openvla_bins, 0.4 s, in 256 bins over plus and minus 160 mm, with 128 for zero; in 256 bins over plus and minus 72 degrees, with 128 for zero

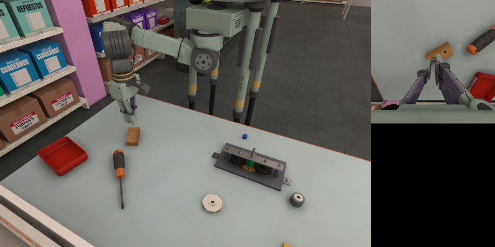R -181 -20 731, 1 78 62, -45 56 -69, 7. Base. Camera 520, 0 -78 -63

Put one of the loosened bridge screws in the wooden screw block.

123 134 135 128 128 128 11 128 128 128
